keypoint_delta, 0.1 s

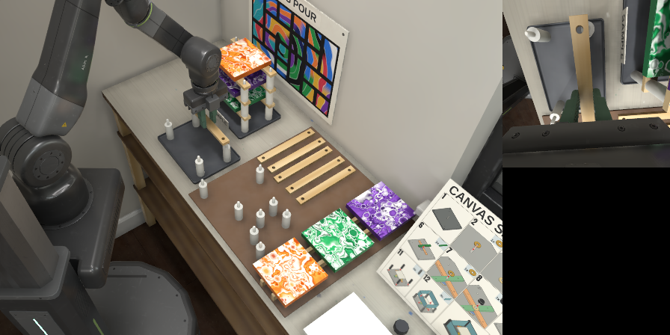R -117 1006 977, 0 100 0, 82 0 58, 21. Base. Camera 1919, 0 78 63, 100 0 0

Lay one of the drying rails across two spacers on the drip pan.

R506512510517500512483500488 B500500500
